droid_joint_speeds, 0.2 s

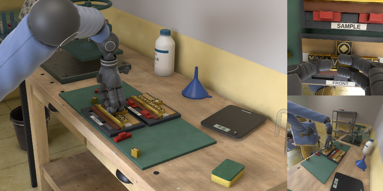R joints 2 132 1 123 -65 35 -108, 526 -543 925, 4 1 -100, -51 -86 -3, 10, tips 0 -18 159, 15 15 161, -15 15 160. Torso joints 399. Base. Camera -680 -1281 1626, 81 41 -42, 45 -89 1

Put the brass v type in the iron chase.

[-0.01, 0.00, 0.00, 0.00, 0.01, -0.01, 0.00, 0.92, 0.000, -0.045, 0.020, 0.000, 0.035, 0.011, 0.000, 0.035, 0.010, 0.000, 0.000, 0.000, 0.00]
